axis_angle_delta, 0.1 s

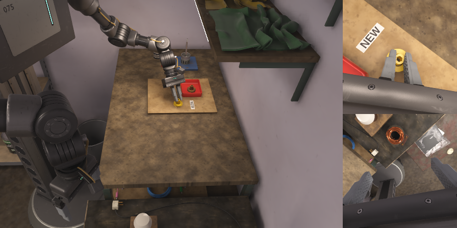R 538 -333 285, 0 0 -100, 0 -100 0, 110. L 500 422 49, 50 -37 -78, -59 -80 0, 15. Base. Camera 880 -578 929, -28 68 -68, 91 42 4

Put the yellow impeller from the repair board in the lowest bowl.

right position: 0.0 0.0 0.0
left position: 0.0 0.0 1.1; gripper: 0.0
base: 0.0 0.0 0.0
